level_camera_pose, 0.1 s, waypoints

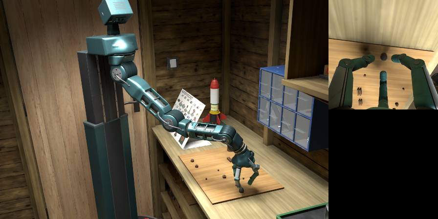R 311 765 1183, 0 100 1, -99 0 13, 46, tips 0 -32 152, 27 15 153, -27 16 153. Base. Camera 1627, -2 32 95, 100 5 0
R578691546500600501401500513046t500500500i500500500m500500500 B500500500

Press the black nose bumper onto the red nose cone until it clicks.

R578691546500600500401500513046t500501500
